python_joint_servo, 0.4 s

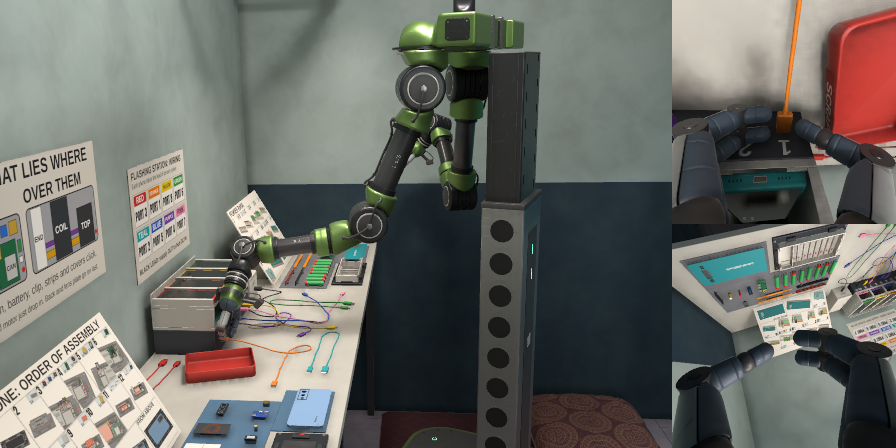R joints 56 3 131 27 -95 -136, 420 -453 346, 57 46 -68, -40 88 26, 19, tips 0 -19 130, 12 17 131, -12 18 130. L joints 28 16 67 -47 -71 -82, 514 544 37, 16 16 -97, -34 93 10, 24, tips 0 20 129, 12 -20 131, -12 -21 130. Torso joints 729. Base. Camera -521 1917 735, 44 -87 -23, -89 -45 -3
right.servo_j([0.981, 0.057, 2.294, 0.479, -1.657, -2.370])
right.gripper.move(0.019)
right.move_thumb(0.000, -0.019, 0.130)
right.move_index(0.012, 0.017, 0.131)
right.move_middle(-0.012, 0.018, 0.130)
left.servo_j([0.482, 0.278, 1.175, -0.816, -1.235, -1.439])
left.gripper.move(0.024)
left.move_thumb(0.000, 0.020, 0.129)
left.move_index(0.012, -0.020, 0.131)
left.move_middle(-0.012, -0.021, 0.130)
torso.move(0.729)
base.move(0.000, 0.000, 0.000)

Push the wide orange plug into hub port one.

right.move_index(0.012, 0.018, 0.131)
left.servo_j([0.480, 0.252, 1.256, -0.804, -1.274, -1.478])
left.gripper.move(0.026)
left.move_thumb(0.000, 0.021, 0.130)
left.move_index(0.012, -0.021, 0.131)
left.move_middle(-0.012, -0.023, 0.130)
